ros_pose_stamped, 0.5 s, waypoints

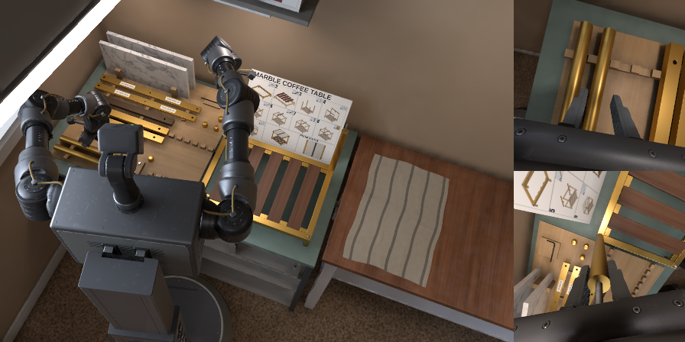R 689 -164 314, 1 -1 -100, -94 -34 0, 25. L 560 384 93, 10 41 -91, 97 -25 0, 35. Base. Camera -477 -314 1849, 49 1 -87, 11 -99 5
right_pose: {position: {x: 0.6887, y: -0.1641, z: 0.3137}, orientation: {x: 0.819, y: -0.573, z: 0.005, w: 0.001}}
right_gripper: {position: 0.0254}
left_pose: {position: {x: 0.5602, y: 0.3844, z: 0.0926}, orientation: {x: -0.772, y: -0.599, z: -0.169, w: 0.132}}
left_gripper: {position: 0.0352}
base: {forward: 0.0000, left: 0.0000, turn_left: 0.000}

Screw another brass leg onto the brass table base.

right_pose: {position: {x: 0.6881, y: -0.1642, z: 0.3135}, orientation: {x: 0.395, y: -0.919, z: 0.005, w: 0.001}}
right_gripper: {position: 0.0125}
left_pose: {position: {x: 0.5583, y: 0.3849, z: 0.0474}, orientation: {x: -0.771, y: -0.599, z: -0.172, w: 0.132}}
